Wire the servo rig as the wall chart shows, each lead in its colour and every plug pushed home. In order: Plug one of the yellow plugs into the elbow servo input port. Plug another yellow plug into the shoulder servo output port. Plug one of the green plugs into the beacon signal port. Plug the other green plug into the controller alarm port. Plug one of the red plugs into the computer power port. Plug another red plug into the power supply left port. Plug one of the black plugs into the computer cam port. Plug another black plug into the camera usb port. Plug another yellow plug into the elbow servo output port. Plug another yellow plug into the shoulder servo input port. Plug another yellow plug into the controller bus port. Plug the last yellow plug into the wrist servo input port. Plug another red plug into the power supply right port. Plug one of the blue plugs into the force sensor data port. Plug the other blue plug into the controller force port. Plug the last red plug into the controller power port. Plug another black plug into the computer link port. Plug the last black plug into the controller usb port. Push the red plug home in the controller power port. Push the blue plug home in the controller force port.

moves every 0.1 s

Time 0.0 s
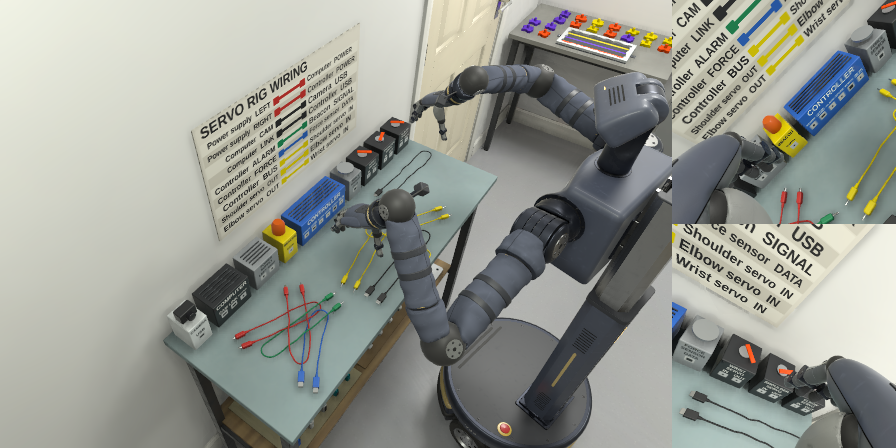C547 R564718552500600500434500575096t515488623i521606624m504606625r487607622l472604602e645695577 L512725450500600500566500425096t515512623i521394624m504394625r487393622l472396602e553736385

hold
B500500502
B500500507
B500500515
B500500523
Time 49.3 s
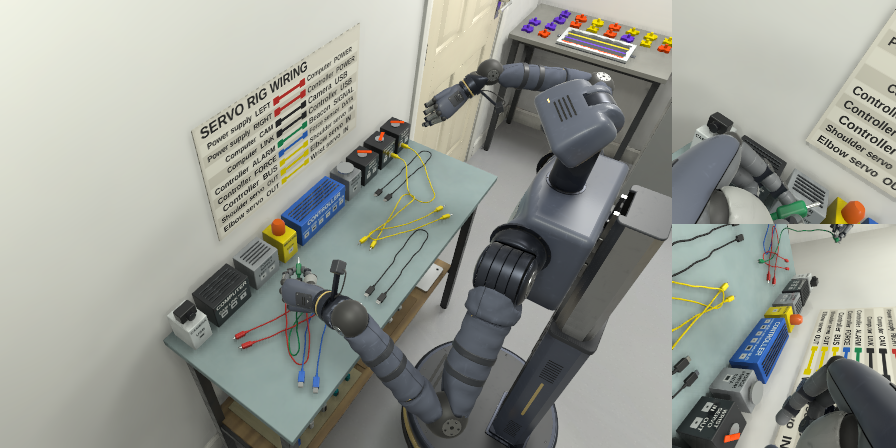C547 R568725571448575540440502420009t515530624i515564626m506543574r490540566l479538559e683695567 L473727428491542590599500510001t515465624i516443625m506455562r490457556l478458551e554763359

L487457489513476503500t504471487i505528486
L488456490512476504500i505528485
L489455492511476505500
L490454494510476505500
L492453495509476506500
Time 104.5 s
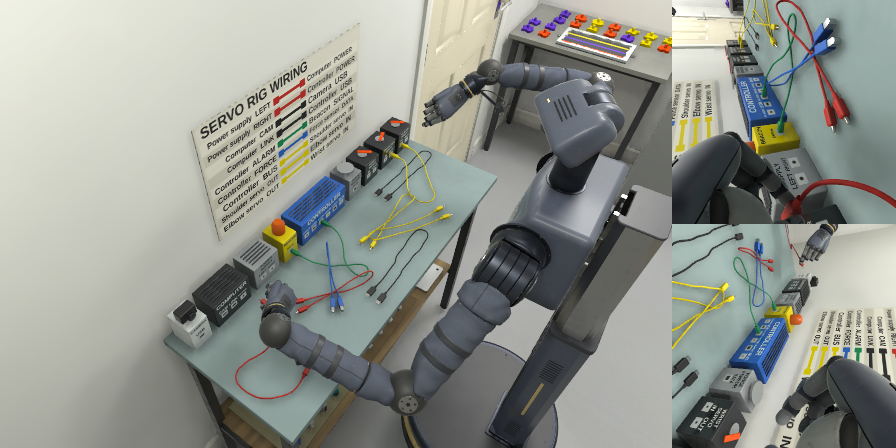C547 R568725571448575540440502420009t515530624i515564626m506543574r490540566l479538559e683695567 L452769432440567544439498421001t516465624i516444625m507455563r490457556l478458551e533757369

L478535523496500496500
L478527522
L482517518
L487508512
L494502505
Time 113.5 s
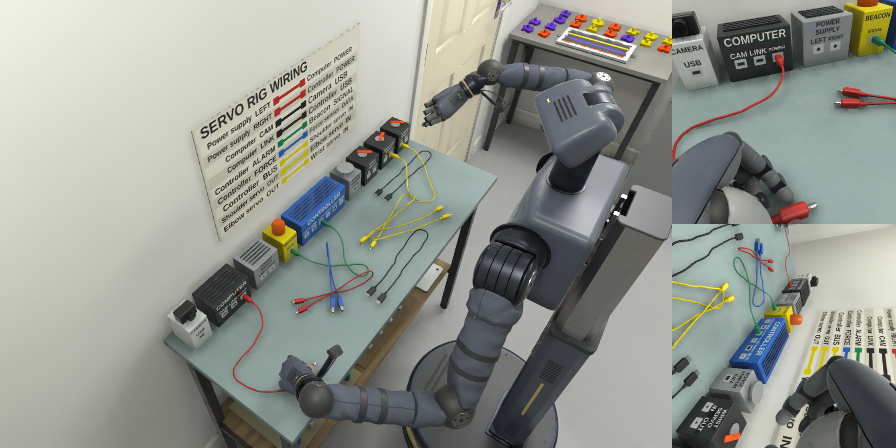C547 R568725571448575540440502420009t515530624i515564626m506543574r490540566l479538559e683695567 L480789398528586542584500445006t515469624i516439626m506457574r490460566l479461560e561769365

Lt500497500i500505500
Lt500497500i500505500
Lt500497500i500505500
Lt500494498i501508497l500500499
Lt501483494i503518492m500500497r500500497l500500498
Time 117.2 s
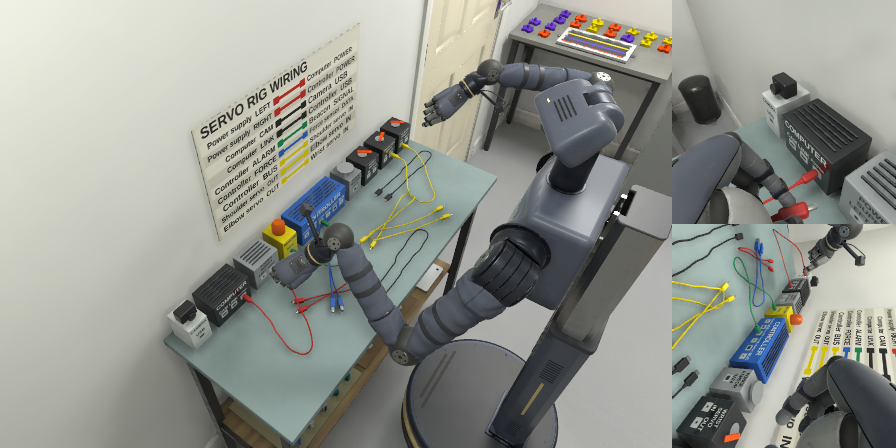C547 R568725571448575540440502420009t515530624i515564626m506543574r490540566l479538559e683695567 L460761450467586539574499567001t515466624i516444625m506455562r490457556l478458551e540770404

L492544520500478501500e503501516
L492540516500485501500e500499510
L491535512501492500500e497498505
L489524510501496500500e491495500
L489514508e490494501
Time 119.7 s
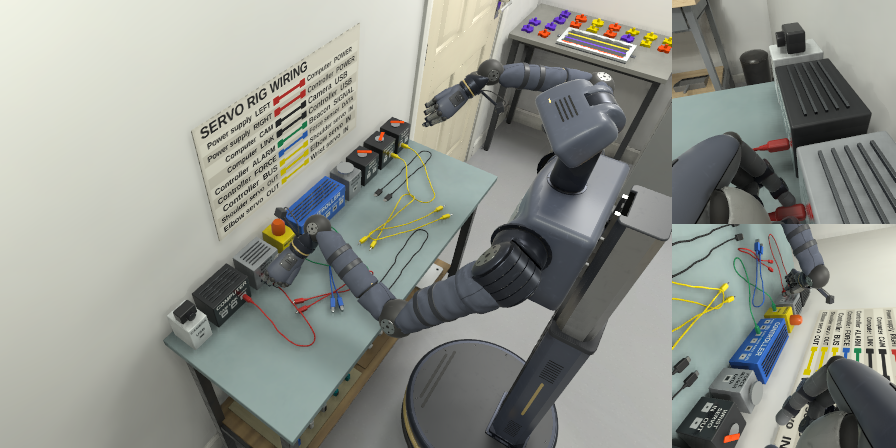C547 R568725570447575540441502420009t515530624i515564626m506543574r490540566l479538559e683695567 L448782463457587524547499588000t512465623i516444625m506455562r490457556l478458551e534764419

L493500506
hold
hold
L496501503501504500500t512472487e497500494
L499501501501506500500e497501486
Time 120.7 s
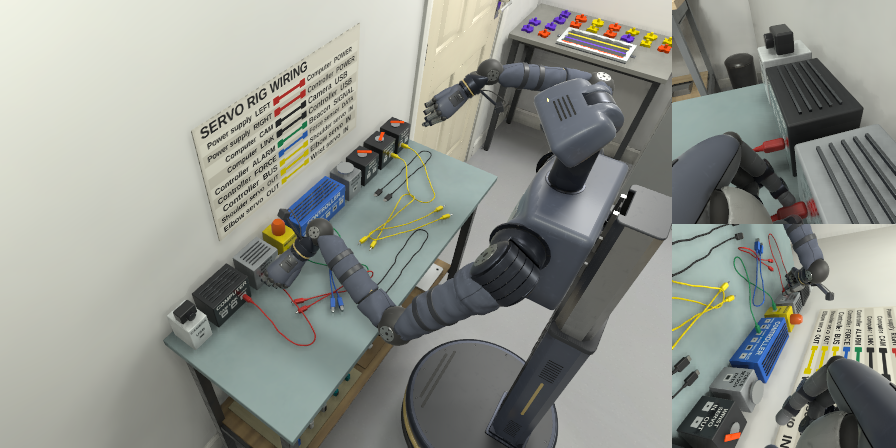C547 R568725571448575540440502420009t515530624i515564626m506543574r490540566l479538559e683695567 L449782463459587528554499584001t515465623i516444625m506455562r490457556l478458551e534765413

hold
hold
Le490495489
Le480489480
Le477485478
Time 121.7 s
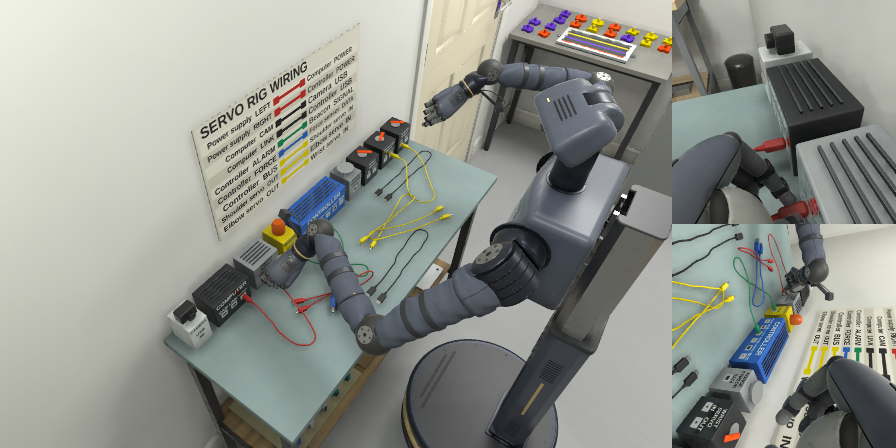C547 R568725571448575540441502420009t515530624i515564626m506543574r490540566l479538559e683695567 L449782463458587528554499584001t516465624i517443626m506455562r490457556l478458551e518752400

Le481477489
Le483476491
Le484475493
Le485475494
Le485475496
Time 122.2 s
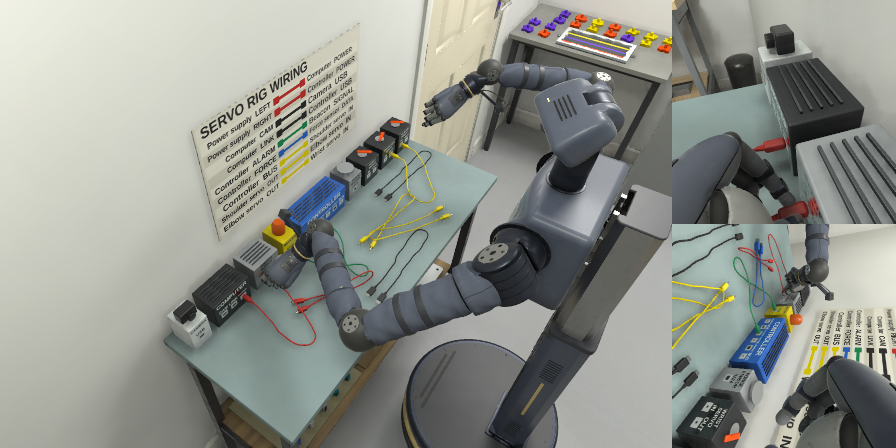C547 R568725571448575540440502420009t515530624i515564626m506543574r490540566l479538559e683695567 L449782463458587528554499584001t516465624i516444625m506455562r490457556l478458551e509739395

Le486474497
Le488474499
Le489474501
Le490475502
Le490473503
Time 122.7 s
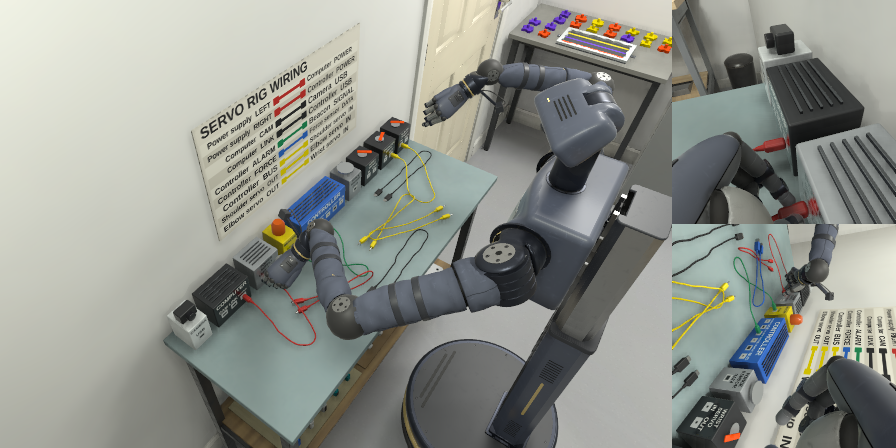C547 R568725571448575540440502420009t515530624i515564626m506543574r490540566l479538559e683695567 L449782463459587528554499584001t517465624i516444625m506455562r490457556l478458551e502725395

Lt505474489i505525488e491474505
L499500499t502488496i502512496e495482503
L498500500t500501500i500499500e498492502
Lt501502500i500498500
Lt501502500i500497500
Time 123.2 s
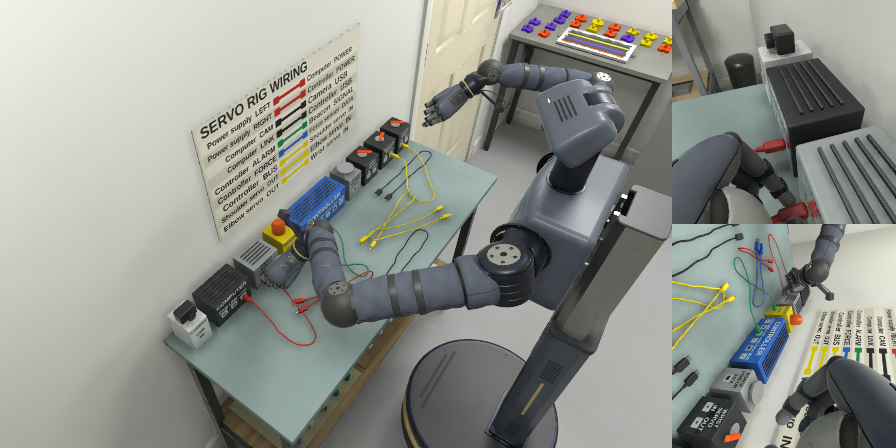C547 R568725571448575540441502420009t515530624i515564626m506543574r490540566l479538559e683695567 L449782463459587528554499584004t516468624i516442626m506455562r490457556l478458551e500717397

L503493498t501503500i499496500
L509484495t500503500i499495500m500500502r500502502l500501501
L511479495499503498500i499496500m500501507r500503504l501502505
L511479499496506494500t499501500m500501505r500502506l500501504
L513485504492510490500m500501507l500501503
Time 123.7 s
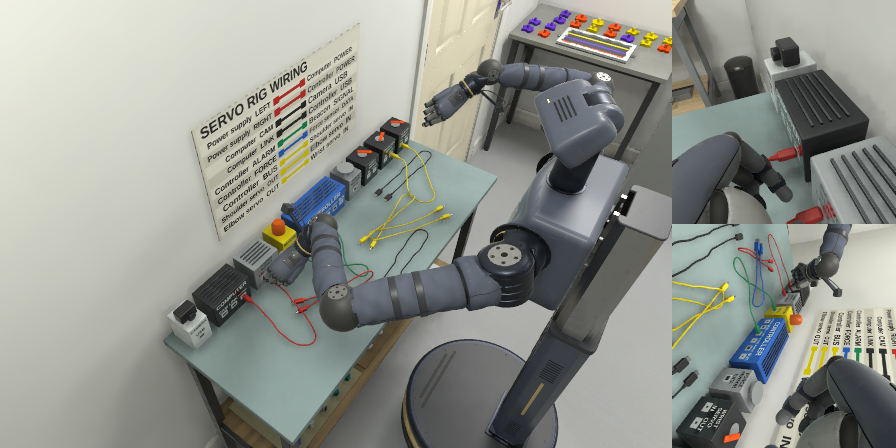C547 R568725571447575540441502420009t515530624i515564626m506543574r490540566l479538559e683695567 L453774461463589527558499582010t516471624i515436626m506456567r490460560l479460554e499714393

L518493509489514487500m500500505r500500503l501502503
L521498513487516485500m500500505r500500502l501502503e497486512
L523498514485517485500r500500502e496483520
L524499513483517486500m500500502r500500502
L525500513482518487500r500500502l500500501
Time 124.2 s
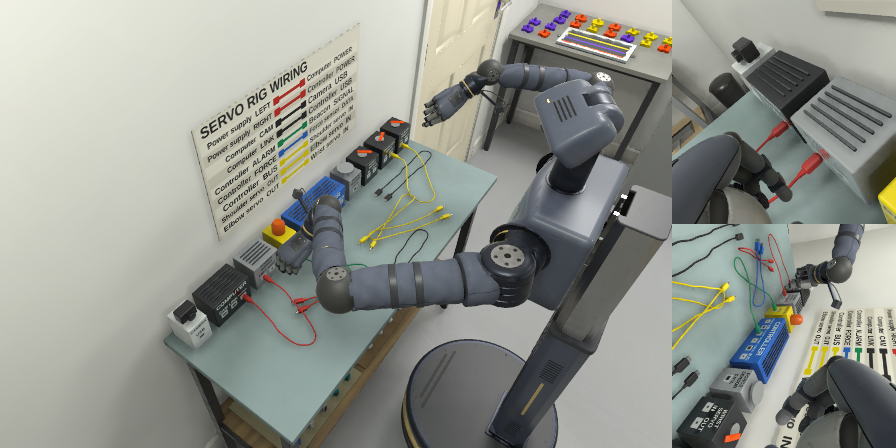C547 R568725571448575540440502420009t515530624i515564626m506543574r490540566l479538559e683695567 L466773467494600508579500561010t515471624i515436626m506456573r490460564l479462558e498707400

L525500514481518488500r500500502l500499501
L525500515481517489500
L526500515480517490500l500499501
L527501514479518492500e505492536
Re500498500 L527501515479518494500e507483542
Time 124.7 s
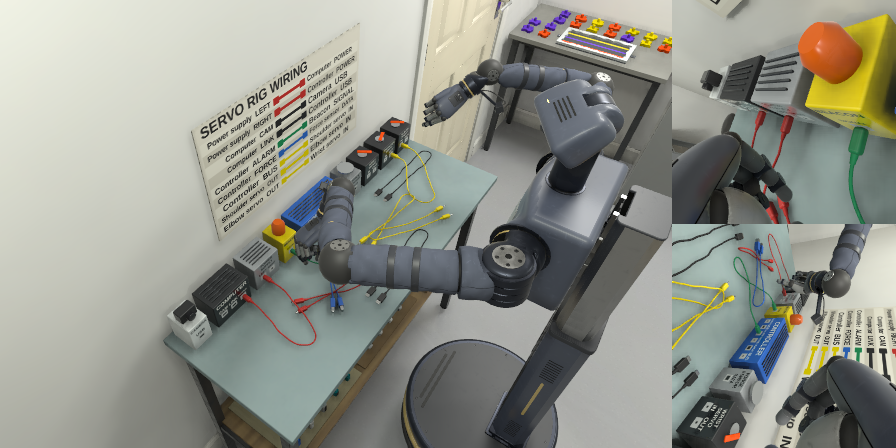C547 R568725571448575540440502420009t515530624i515564626m506543574r490540566l479538559e683696567 L481773473511595469595499531010t515471624i515436626m507456574r490460566l479461559e499705418

L527501515479517495500e512477547
L526501513480516497500e515479546
L524501511482515498500e515492538
L522501510486511499500e513499527
L519501509491507500500
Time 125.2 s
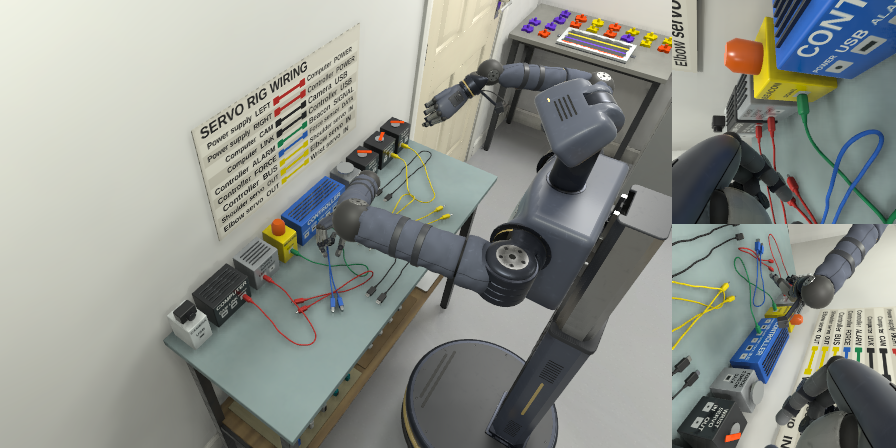C547 R568725571448575540440502420009t515530624i515564626m506543574r490540566l479538559e683695567 L494773479502577436600500503010t515471624i515436626m507456574r490460566l479461559e506697440

L513500506496504500500
hold
L501500500
hold
hold
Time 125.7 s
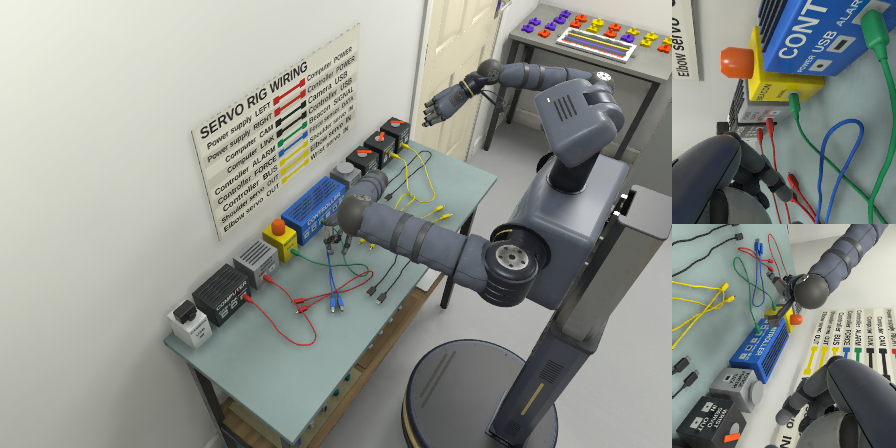C547 R568725571448575540440502420009t515530624i515564626m506543574r490540566l479538559e683695567 L497773480499575434600500499010t515471624i515436626m507456574r490460566l479461559e508698443

B500500495
B500500485
B500500472
L501500501499500500500 B500500460
R502500501 B500500449
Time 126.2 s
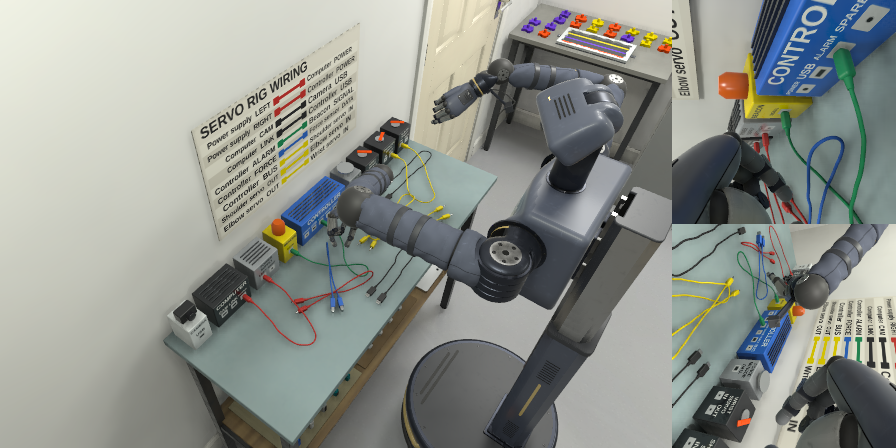C547 R578725575451575544434502424009t515530624i515564626m506543574r490540566l479538559e693695562 L501773490495575434600500491010t515471624i515436626m507456574r490460566l479461559e509698452

R502500501 L502499501 B500500440
B500500433
B500500428
R501500499 L500500500 B500500426
B500500427
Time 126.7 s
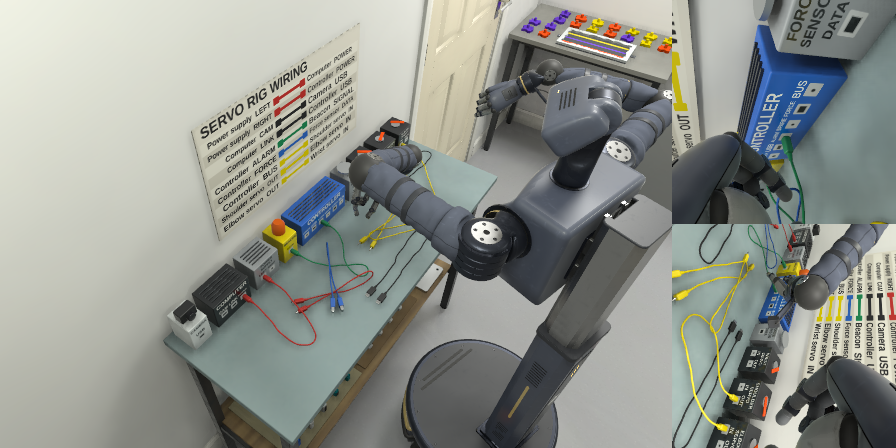C547 R615725583464575555417502444009t515530624i515564626m506543574r490540566l479538559e723695540 L519773521477574437594500466010t515471624i515436626m507456574r490460566l479461559e517698482

B500500429
B500500434
B500500442
R499499500 B500500451
B500500461
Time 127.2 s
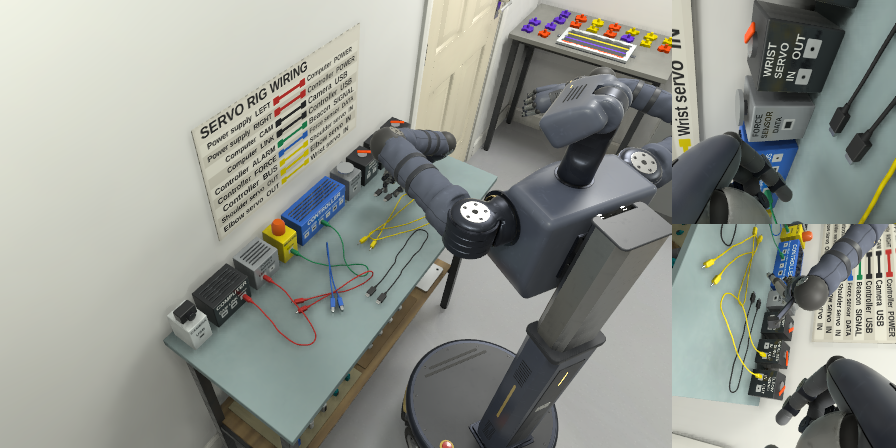C547 R650725581478575562406501465009t515530624i515564626m506543574r490540566l479538559e745695514 L542773544463574444583500445010t515471624i515436626m507456574r490460566l479461559e531698507

L499500499 B500500474
R498500500 B500500487
R497500500 L497500499
hold
L499500500
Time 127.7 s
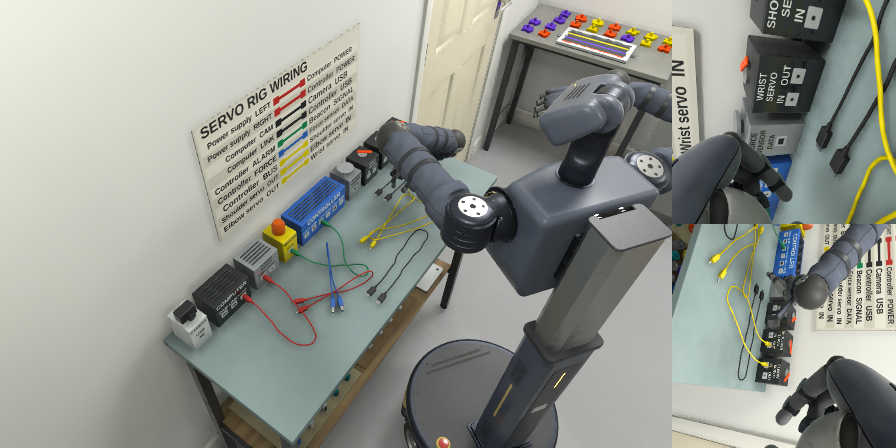C547 R657725580481575563405502470009t515530624i515564626m506543574r490540566l479538559e748695509 L547773548460574446580500440010t515471624i515436626m507456574r490460566l479461559e534698511

hold
hold
hold
hold
L490508508
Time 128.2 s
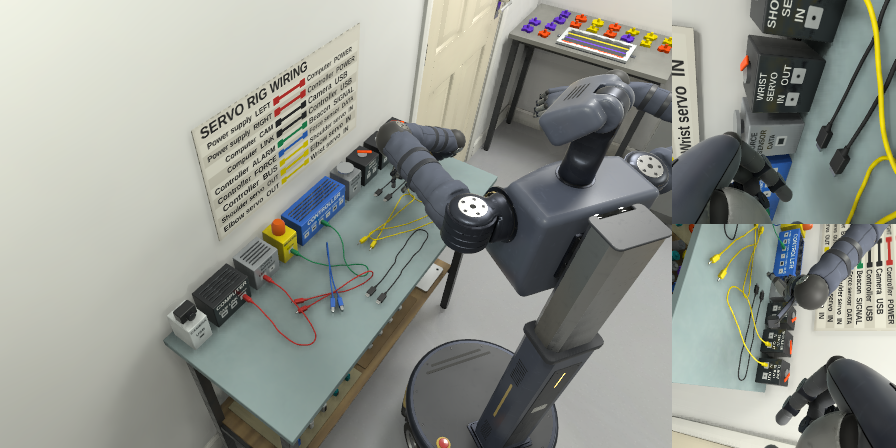C547 R657725580481575563405502470009t515530624i515564626m506543574r490540566l479538559e748695509 L547773548460574446580500441010t515471624i515436626m507456574r490460566l479461559e534698511

L482516516
L484517517
L489512514
L494506508
L498501502501500500500
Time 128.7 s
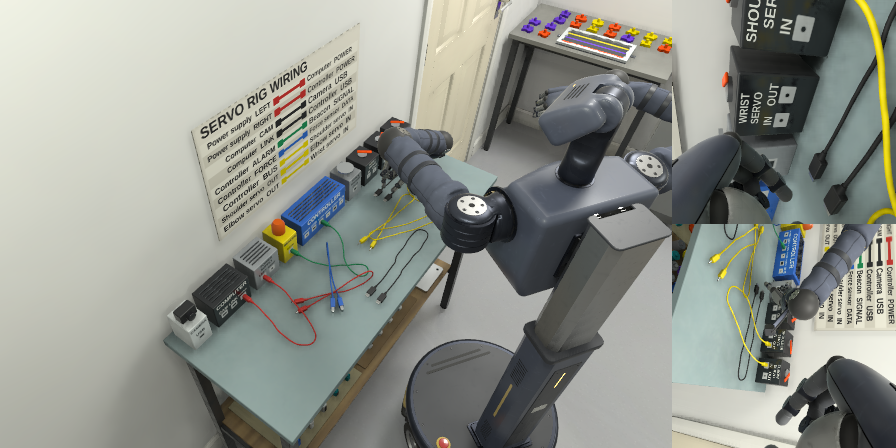C547 R657725580481575563405502470009t515530624i515564626m506543574r490540566l479538559e748695509 L540779555460574446581499441010t515471624i515436626m507456574r490460566l479461559e535703512

L500500500
hold
L501502500t500503501i500496500
L503510502500502500500
L504519503500505500500t500503500
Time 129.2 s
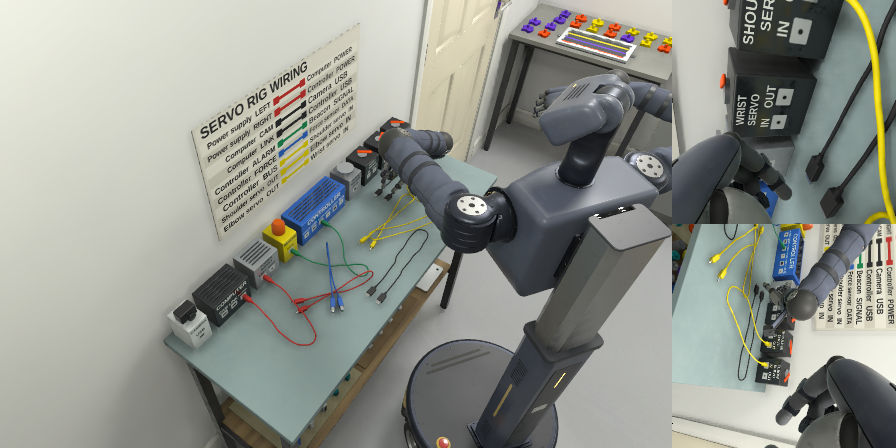C547 R657725580481575563405502470009t515530624i515564626m506543574r490540566l479538559e748695509 L541781556460574446580500440013t515473625i515434626m507456574r490460566l479461559e536704512

L503521503500504500500
L501517502500502500500
L501513500
L500508500e504502501
L500504500
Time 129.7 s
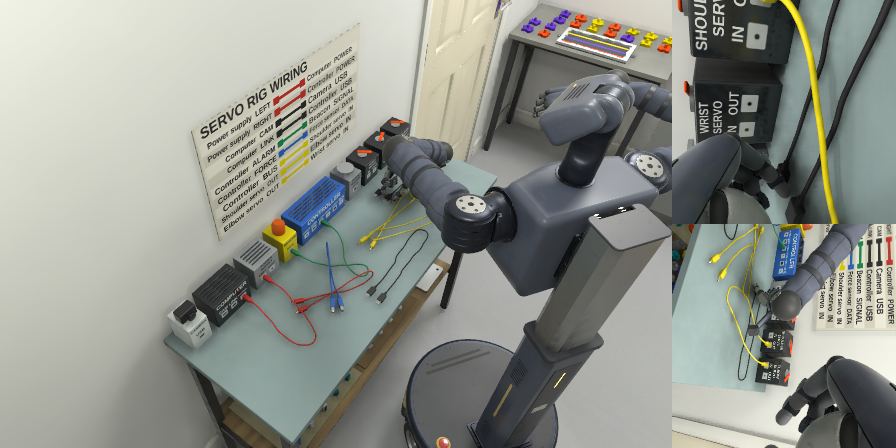C547 R657725580481575563405502470009t515530624i515564626m506543574r490540566l479538559e748695509 L542790557458574448577500437015t515475624i515433626m507456574r490460566l479461559e539710512

hold
hold
hold
Lt500495500i500505500
hold
Li500506500
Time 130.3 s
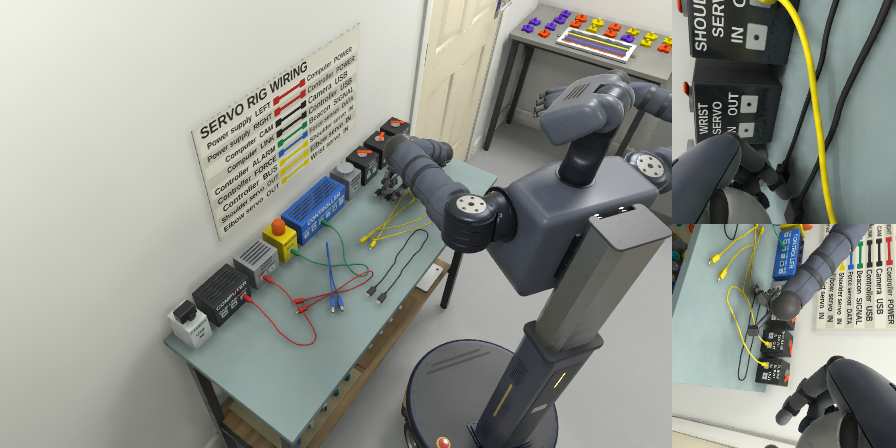C547 R657725580481575563405502470009t515530624i515564626m506543574r490540566l479538559e748695509 L542790557458574448577500437010t515471624i515434626m507456574r490460566l479461559e540709513

Lt500496500i501507499
Lt500497500i501508499
Lt500497500i501508499
Lt500499500i500502500
Lt501490497i502512496m500500499r500500499l500500499
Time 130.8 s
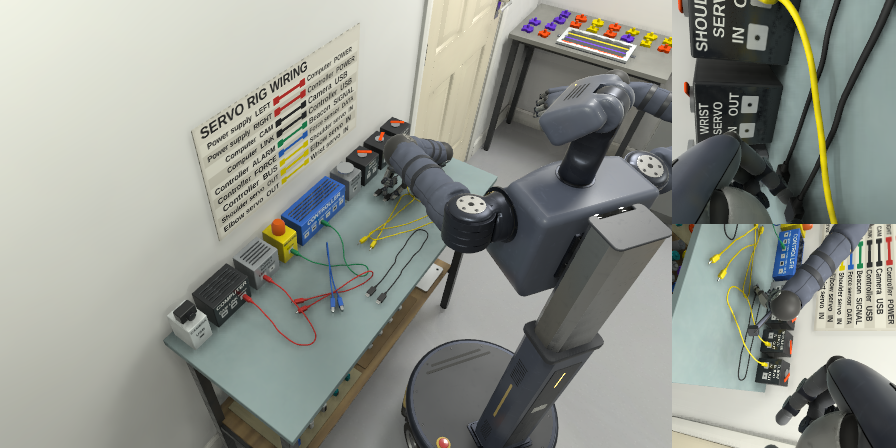C547 R657725580481575563405502470009t515530624i515564626m506543574r490540566l479538559e748695509 L541790557458574448577500437006t515469624i515439626m507456574r490460566l479461559e540709513

L501500499t502479492i504522490m500500497r500500497l500500497
L500497499t504470487i506530485l501500497
L500490499t503474489i505525488m500500497r500500497
L500483500t502482494i503517494m500500497r500500497l501499498
L500484500t501488496i502512496m500500497l501499498
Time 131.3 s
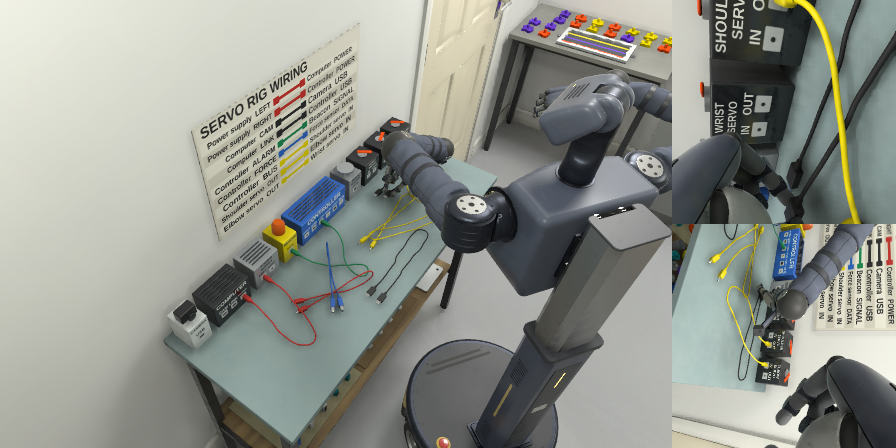C547 R657725580481575563405502470009t515530624i515564626m506543574r490540566l479538559e748695509 L542785557458574448577500437004t515467624i516441625m507456570r490460562l479460556e538707512

Lm500500497r500500497l500500498
Lm500500497r500500497l500500498
Lm500500497l500500498
Lm500500497r500499497l500499498
L500493500
L500481500m500500497l500499499
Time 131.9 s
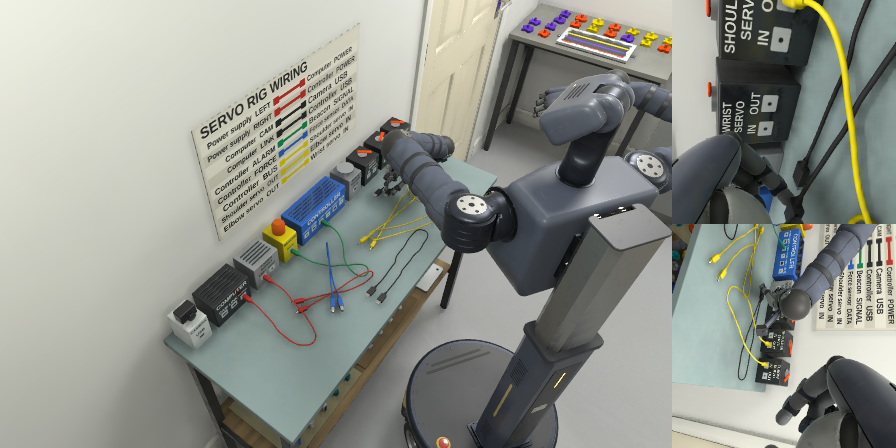C547 R657725580481575563405502470009t515530624i515564626m506543574r490540566l479538559e748695509 L542783557458574448577500437004t515467624i516440625m507456565r491459557l479459552e537705512

L500472499499503501500m500499498r499499499l500499499
L500468497497507503500e494476499
L500466497495513505500e495472498
L502464496493519508500r500498499e496470497
L503462495492523510500e497468496
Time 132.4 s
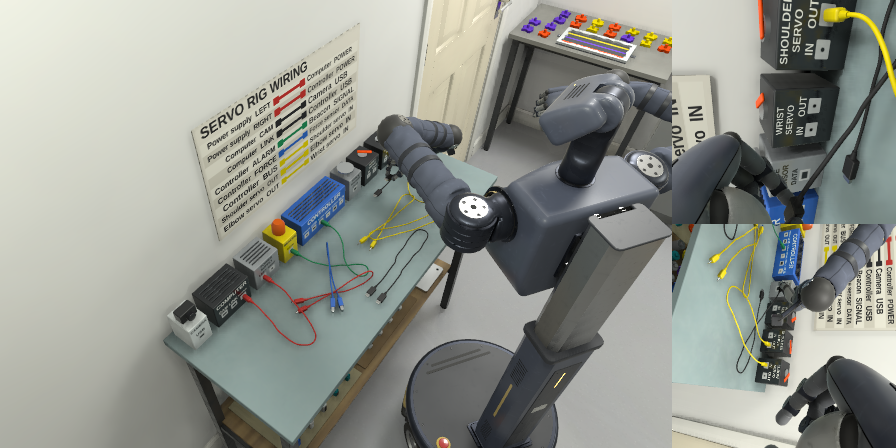C547 R657725580481575563405502470009t515530624i515564626m506543574r490540566l479538559e748695509 L542765556443567453563500423005t515467624i516440625m507455563r490458556l478458551e534691511

L502460493493525511500e496463493
L501459492494526511500
L501459492495526512500
L501459492496525512500
L500459492497525512500e494460481
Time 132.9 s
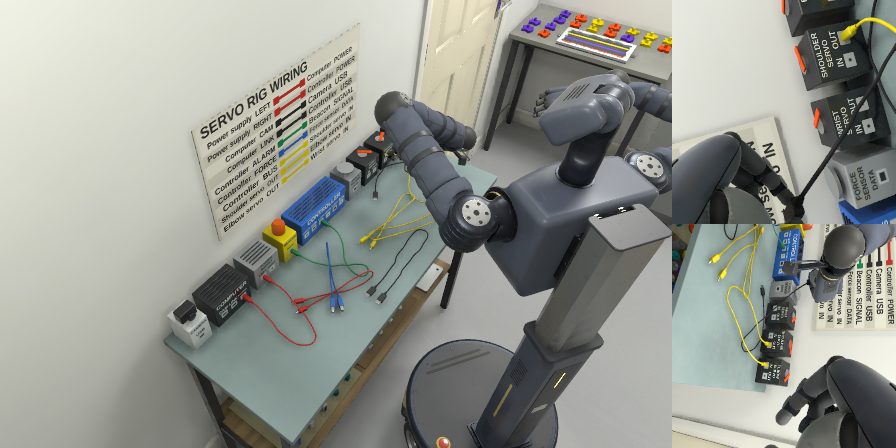C547 R657725580481575563405502470009t515530624i515564626m506543574r490540566l479538559e748695509 L541742553413547484519500402005t515467624i516440625m507455563r490457556l478458551e531671505

L500459492499526512500
L500459491500526512500
L499459491501526512500
L498459491503526511500t502488496e476473460
L497460491504525510500e460489454
